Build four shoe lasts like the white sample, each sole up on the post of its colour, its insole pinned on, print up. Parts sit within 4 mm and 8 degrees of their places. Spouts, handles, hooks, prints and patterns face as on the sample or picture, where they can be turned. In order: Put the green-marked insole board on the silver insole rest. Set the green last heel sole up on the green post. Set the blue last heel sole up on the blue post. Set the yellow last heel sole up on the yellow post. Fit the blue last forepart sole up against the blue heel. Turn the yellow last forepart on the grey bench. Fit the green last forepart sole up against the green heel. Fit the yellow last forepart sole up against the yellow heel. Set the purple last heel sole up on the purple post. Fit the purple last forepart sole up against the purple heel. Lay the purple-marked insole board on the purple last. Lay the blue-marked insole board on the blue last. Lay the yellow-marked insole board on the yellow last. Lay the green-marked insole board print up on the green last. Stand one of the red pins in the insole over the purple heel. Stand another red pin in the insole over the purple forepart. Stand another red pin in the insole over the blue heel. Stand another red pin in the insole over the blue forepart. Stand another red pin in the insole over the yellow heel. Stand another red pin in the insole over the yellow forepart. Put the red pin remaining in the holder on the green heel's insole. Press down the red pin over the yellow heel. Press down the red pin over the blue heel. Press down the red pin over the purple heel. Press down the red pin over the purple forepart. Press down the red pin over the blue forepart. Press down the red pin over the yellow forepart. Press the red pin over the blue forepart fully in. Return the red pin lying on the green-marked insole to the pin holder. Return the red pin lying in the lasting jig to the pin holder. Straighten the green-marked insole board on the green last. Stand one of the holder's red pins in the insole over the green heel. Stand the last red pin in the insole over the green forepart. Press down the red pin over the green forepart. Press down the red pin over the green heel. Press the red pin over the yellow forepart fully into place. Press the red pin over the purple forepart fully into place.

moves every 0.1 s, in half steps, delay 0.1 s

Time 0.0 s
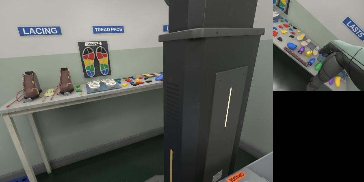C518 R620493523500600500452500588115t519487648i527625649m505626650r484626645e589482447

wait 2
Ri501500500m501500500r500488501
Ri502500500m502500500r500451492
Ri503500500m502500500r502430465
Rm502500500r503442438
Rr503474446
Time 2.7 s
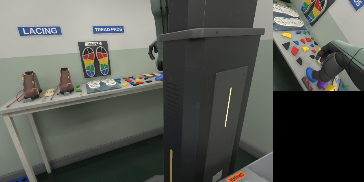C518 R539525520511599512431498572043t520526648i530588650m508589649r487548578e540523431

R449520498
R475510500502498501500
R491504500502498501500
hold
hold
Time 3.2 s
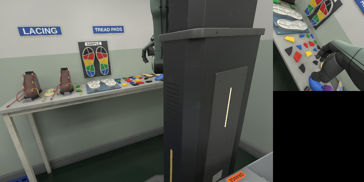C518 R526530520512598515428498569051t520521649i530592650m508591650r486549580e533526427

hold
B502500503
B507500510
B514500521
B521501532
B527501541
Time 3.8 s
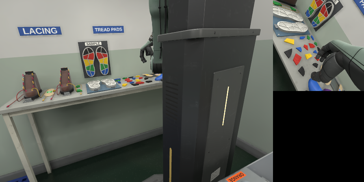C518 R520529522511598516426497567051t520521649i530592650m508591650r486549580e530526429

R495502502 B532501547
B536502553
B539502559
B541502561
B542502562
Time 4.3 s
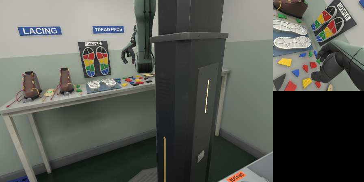C518 R480530531508598517415498552051t520521649i530592650m508591650r486549580e508526442

R498500499 B542503562
B540502560
B538502554
B534502549
B529502543
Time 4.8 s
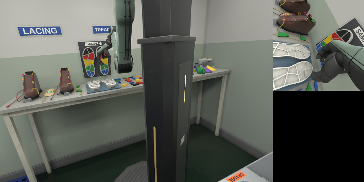C518 R430530533504598519405498531051t520521649i530592650m508591650r486549580e478526452

B523501533
B516501523
R504498500 B509501514
R506498501
hold
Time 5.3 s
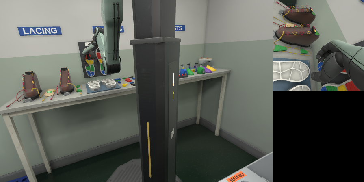C518 R405530529502598519402498520051t520521649i530592650m508591650r486549580e462526455

hold
hold
hold
R489498494500498500500
R476492485500496500500
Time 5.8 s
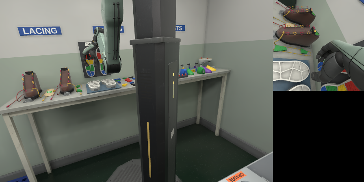C518 R406530529502598519402498520051t520521649i530592650m508591650r486549580e463526455

R455486474500490500500
R434480463500486500500
R416476454500484500500
R403474447500480500500
R398472444500478500500
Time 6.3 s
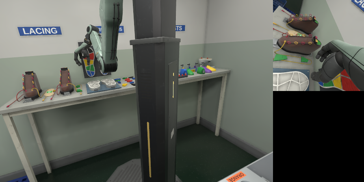C518 R394526522500598519401498511051t520521649i530592650m508591650r486549580e456524455

R400474445499480502500
R398484444499480502500
R398494444499478502500
R397506442499478502500
R396516441499478502500
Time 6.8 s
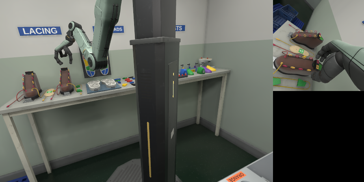C518 R363520506497598519401499489051t520521649i530592650m508591650r486549580e440518455

R400532445499480502500
R409546450501482503500
R425554458501484503500
R441556467499486502500
R459544479499492502500
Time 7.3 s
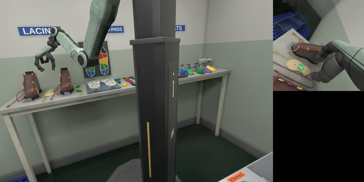C518 R339528492494598518404499473051t520521649i530592650m508591650r486549580e429514450

R477526488501496503500
R491512495
hold
hold
R501500503
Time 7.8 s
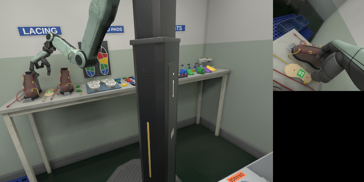C518 R330537488492598518406498467051t520521649i530592650m508591650r486549580e427514449

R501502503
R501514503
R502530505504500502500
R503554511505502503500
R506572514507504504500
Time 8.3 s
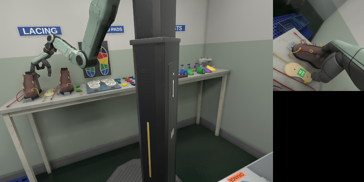C518 R331540489492598518406498467051t520521649i530592650m508591650r486549580e429515448

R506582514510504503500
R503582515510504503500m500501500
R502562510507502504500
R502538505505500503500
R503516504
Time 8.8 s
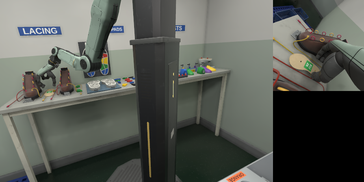C518 R332560493490596525405497470052t520521649i530592650m508591650r486549580e435520444

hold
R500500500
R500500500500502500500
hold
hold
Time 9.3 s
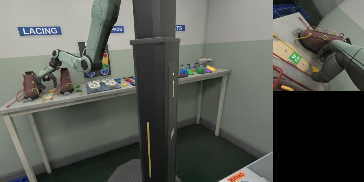C518 R332562493489596526405497470052t520521649i530592650m508592650r486549580e436521444

R504490488498500499500
R510480476495500497500
R522464457487500495500
R532448442480502494500
R536442435479504493500
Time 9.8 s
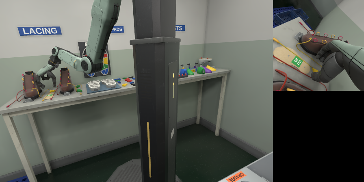C518 R335557488491597522404497471052t520521649i530592650m508592650r486549580e437522443

R535444437480504492500
R527460453483502493500
R518476471489500494500
R508490489495500497500
R502496496
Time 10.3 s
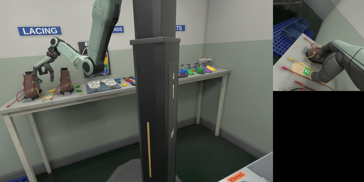C518 R343545473496600507404498473052t520521649i530592650m508592650r486549580e439524440

hold
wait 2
Rt500496501i499505502m500495498
Rt499486502i496516503m499477485
Rt500475501i493522501m499467466
Rt500474498i493525497m500469451
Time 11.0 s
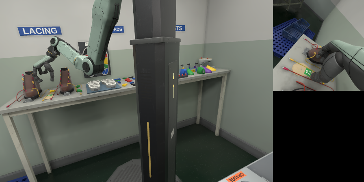C518 R343545473496600506404498473056t519515650i529599652m508582645r486549580e439523440

Rt501481497i493517496m501485459
Rm501495480
Rm500499493
Rm500500496
Rt500501500i500498500
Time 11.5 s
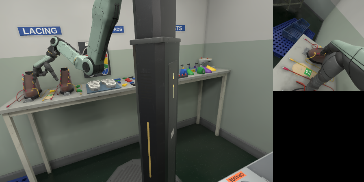C518 R343545473496600506404498473081t520488648i520625649m508552593r486549580e439523440

Rt500504501i500495501
Rt500507501i500493501
Rt500510501i500491501
Rt500511500i500490500
Rt500511500i500490500
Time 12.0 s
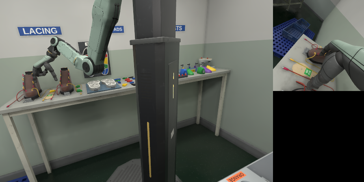C518 R343545473496600506404498473073t520493649i520618650m508553590r486549580e439523440

Rt499510500i499490500
Rt500509499i500490496
Rt500509493i500489490
Rt501510486i502490485
Rt501509484i501496492
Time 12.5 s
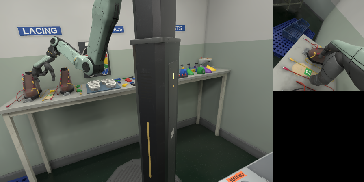C518 R343545473496600506404498473044t520512647i520597645m508553590r486549580e439523440

Ri501497492
Rt501504493i501497494
Rt501502496i501498495
hold
Rt501500499
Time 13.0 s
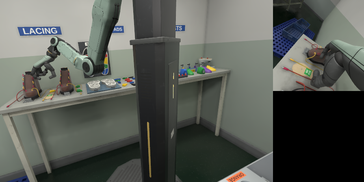C518 R343545473496600506404498473029t522523629i522590630m508553590r486549580e439523440

hold
Rt499500500
Rt499500500
R498506504
R495514504
R495518506
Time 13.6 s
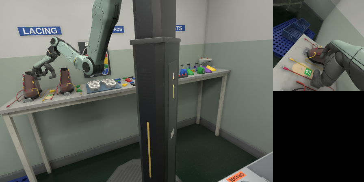C518 R343546473496600506404498473029t522523629i522590630m508553590r486549580e439523440

R496518507
R496518507
R496518507
R496520507
R496520507
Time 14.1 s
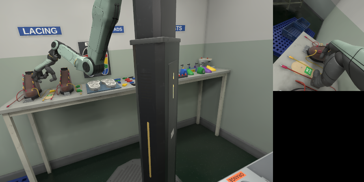C518 R342551475496600506404498473029t522523629i522590630m508553590r486549580e439523440

R496518507
R496518507
R496518507
R496520507
R495518509
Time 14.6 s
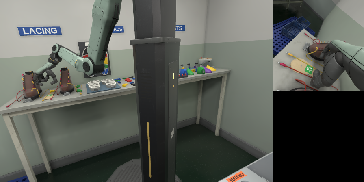C518 R340556477496600506404498473029t522523629i522590630m508553590r486549580e439523441

R496520507
R496518507
R496520507
R495518506
R496518507
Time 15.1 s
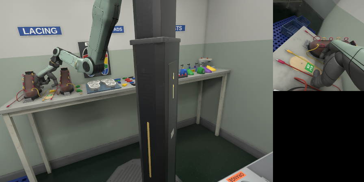C518 R339562479496600506404498473029t522523629i522590630m508553590r486549580e439523441

R496516507
R497516505
R496508503
R497506501
R496504498
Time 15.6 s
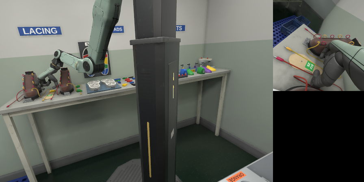C518 R339565480495600506404497473029t522523629i522590630m508553590r486549580e439523442

hold
hold
R496504507
R496506516504502497500
R493512521515504501500
R490520524525504504500i499501500
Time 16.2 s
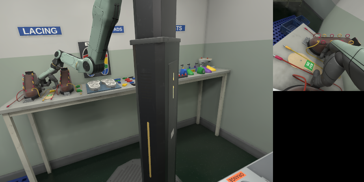C518 R339565482495600507404497473029t522523629i522590630m508553590r486549580e439523442

R489526526529504504500
R488524523529504506500
R491526513520502506500
R495528504
R497524501
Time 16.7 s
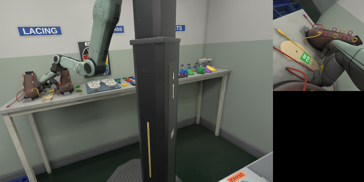C518 R336571489490595528403497476029t522523629i522590630m508553590r486549580e442525438

R498514499503500499500
R497506496
hold
hold
Ri500502500
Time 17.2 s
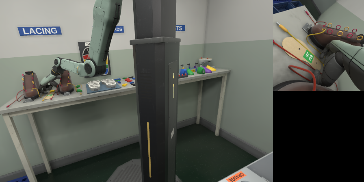C518 R336575490489595530403497476029t522523629i522590630m508553590r486549580e442525438

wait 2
R496502498
hold
R496502498t500501500i500499500
Rt500504500i500495500
hold
Rt501504500i501495500
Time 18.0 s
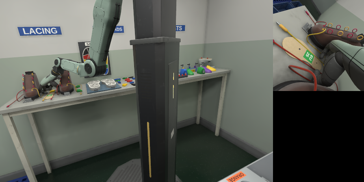C518 R335575489489595530403496476027t522524629i522588630m508553590r486549580e442525438

R502500501t501504500i501495500
Rt500503500i500495500
Rt500501500i500498500
Rt500500499i500498499m500500499r500500499
R500502500t500502499i501496498m500500496r500500496
hold
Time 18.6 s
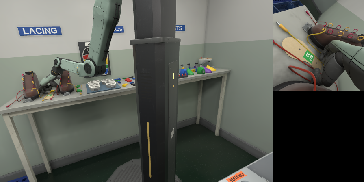C518 R335575489490595530403497476021t522528629i523583631m508553589r486549580e442525438

R500502500t500504499i501495499m500500496r500500496
Rm501500496r500500497
Rt500503499r500500497
Rm500500496r500501497
hold
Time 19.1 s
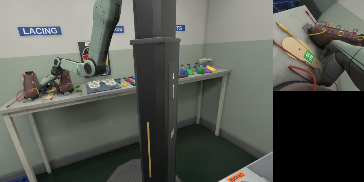C518 R335575489490595530403497476020t523528629i523583631m508553583r487549574e442525438

Rm500500496r500501497
hold
hold
R503502490
R506502480
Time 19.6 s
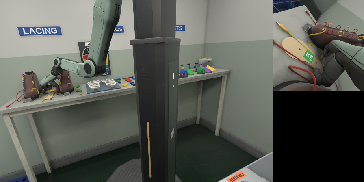C518 R335575489490595530403497476020t523528629i523583631m508553578r486550570e442525438

R509502473
R512502472
R511502470
R510502467
R511502463
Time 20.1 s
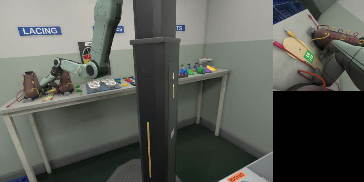C518 R338575484490595530403497477020t522528629i522583632m508553578r486550570e446528434

R511502458
R511504458
R510504460
R504506475
Rt501503500i500497499m500501500r500501499
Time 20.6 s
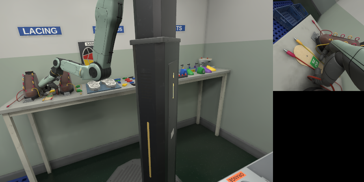C518 R341575476489595529403496476016t521530628i523579630m508553578r486550570e450530430

R501502503
Ri501497499
R501502503t501502500
R501498503498502499500t500498501i500501500m500499502r500499503
R501496503494502499500t500493502i499508500m500500507r500499506
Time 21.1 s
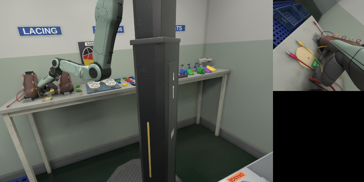C518 R341575475490595530403497476013t522534628i524577630m508554578r486551569e450530430

R501494503486502497500t500490502i498513501m500498509r500499507
R503496504478502495500t499491502i498511501m500500509r500499507
R499496506473504495500t499494500i498510501r500499505
R496496507471506494500t500496499i499507500
R498496508477506497500t500495499i499507500
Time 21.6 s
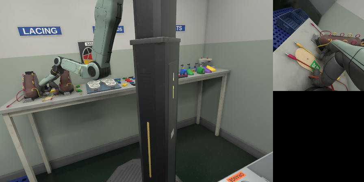C518 R342575475493599515402497478025t522525630i523587631m508552589r487549578e447528434

R498496508483504498500i498507499
Rt498493500i498507499
R497498505
Rt498491501
hold
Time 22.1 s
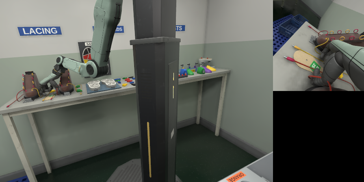C518 R342574475495600503402496480026t523526628i522590630m508553590r487549579e445527437

R497498505499502497500t498490501
R499498506499506497500t498489501
R503498506499512497500
R508500506501516498500t498488500
R511502508501520498500
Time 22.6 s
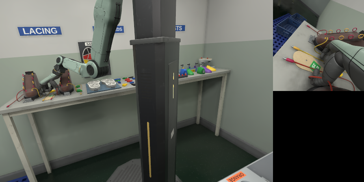C518 R342574476495600503401496486028t524525628i522592630m508553590r487549579e446527436

R516504508499522497500t498488500i499502500
R519504507498520499500t498488499i500498500
R519506507500512500500t499488499i500496500
R514508507500506500500t500488498i501496500
R512510506i500497500
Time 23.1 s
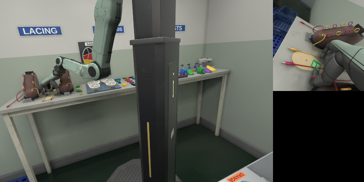C518 R344575476497600504400497503031t526523629i522592630m508553590r487549579e449529433

R511512506t499489498
R511514506t499491497
R509514505499498502500t498491498
R510514503
Rt498491499
R508512502
R504508500499498502500
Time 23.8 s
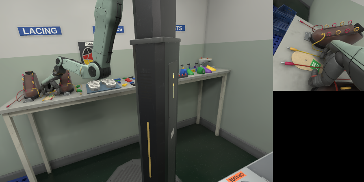C518 R344575477498600504400497504031t528521628i522590630m508553590r487549579e449529433

R500502500
R496498498500500500500t498492500
R496494495t496500500i500498500
R500494491499496502500t496510500i501495500
R505496487499494502500t497515499i501492500
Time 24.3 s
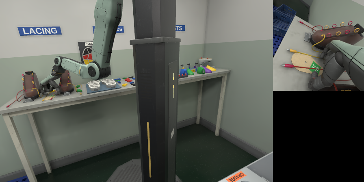C518 R343574476498600504400498504035t525517629i522589630m508553590r487549579e448529433

R508498484t498515500i501490501
R507498486499496502500t499509500i500495501
R505498487499494502500i501495500
R506500489t500503500i500499500
R504500493500498500500t501496499i501496499m500500499r500500499
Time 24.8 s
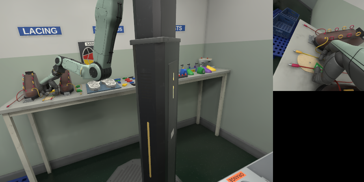C518 R345574472496600503400497500013t522534629i523578631m508553590r487549579e450530431

Rt500497500i500498500m499500500r500500501
R500500500t500501500
Rt500504500r500500501
R502506501
R500510500t500501499i500497499m500500499r500500499
